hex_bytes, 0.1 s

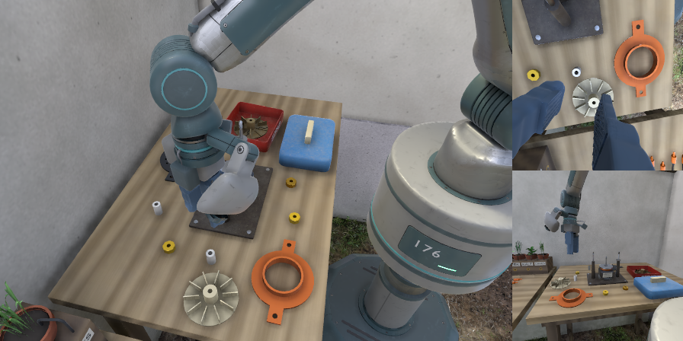R -66 441 351, 8 100 -5, 78 -9 -62, 38. Base. Camera 620, 0 69 72, 100 0 0

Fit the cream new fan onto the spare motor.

7238638F980F8087DD948800800800
